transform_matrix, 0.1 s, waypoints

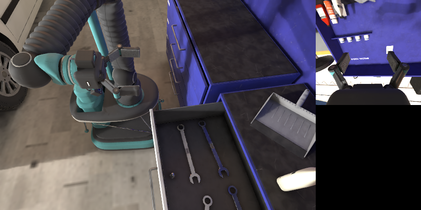R 183 -355 985, 100 0 -7, 0 99 11, 96. Camera 215 -638 1272, 1 55 -84, 100 -5 -2
matrix: -0.069 0.004 0.998 0.183 0.106 0.994 0.004 -0.355 -0.992 0.106 -0.069 0.985; gripper: 0.096

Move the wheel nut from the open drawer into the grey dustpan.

matrix: -0.104 0.016 0.994 0.187 0.091 0.996 -0.006 -0.357 -0.990 0.090 -0.105 0.979; gripper: 0.056
